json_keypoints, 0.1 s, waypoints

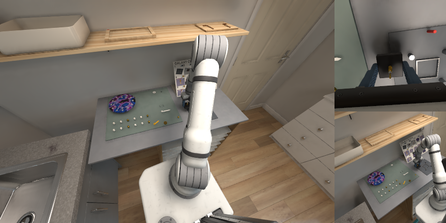R 513 -251 62, 1 0 -100, -12 -99 -1, 55. Base. Head -21 50. Camera -4 122 705, 60 -23 -76, -36 -93 0
{"arm": {"points": [511.5, -251.8, 182.4, 517.5, -214.1, 62.7, 508.4, -288.3, 62.2]}, "base": [0.0, 0.0, 0.000], "head": [-0.372, 0.869]}

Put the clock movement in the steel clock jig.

{"arm": {"points": [477.8, -320.4, 183.2, 482.1, -288.7, 63.1, 475.5, -353.1, 63.3]}, "base": [0.8, 0.0, 0.000], "head": [-0.361, 0.861]}
